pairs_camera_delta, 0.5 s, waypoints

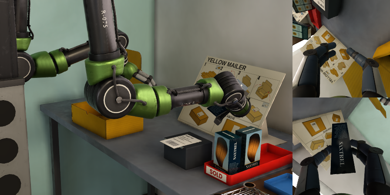R 259 13 1453, -7 -4 100, -76 -65 -8, 40, tips 0 -28 145, 12 28 147, -12 28 146. L 8 -12 1615, 70 69 17, -60 45 66, 26, tips 0 22 145, 12 -21 147, -12 -21 147. Base. Camera 1398, 0 -96 -27

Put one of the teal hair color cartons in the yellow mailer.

R: position x=-73 y=-17 z=+11 rotation rx=+17.5 ry=+4.2 rz=+30.2 grip=-14 thumb thumb_x=+0 thumb_y=+10 thumb_z=-2 index index_x=+0 index_y=-9 index_z=-2 middle middle_x=+0 middle_y=-8 middle_z=-2 | L: position x=+0 y=+0 z=+0 grip=-1 thumb thumb_x=+0 thumb_y=-1 thumb_z=-1 index index_x=+0 index_y=+0 index_z=+0 middle middle_x=+0 middle_y=+0 middle_z=+0 | base forward=+0 left=+0 turn_left=+0.0
